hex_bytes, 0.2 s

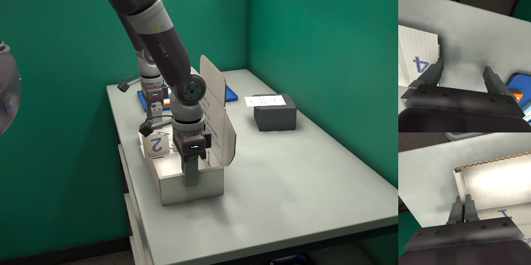R -39 524 867, -2 100 5, -28 -5 96, 10. L -157 565 1272, -1 100 0, -28 0 96, 92. Base. Camera 585, -2 43 90, 100 4 0

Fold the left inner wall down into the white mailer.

8028268008787FE803FFF8047BD787800800800000800802803
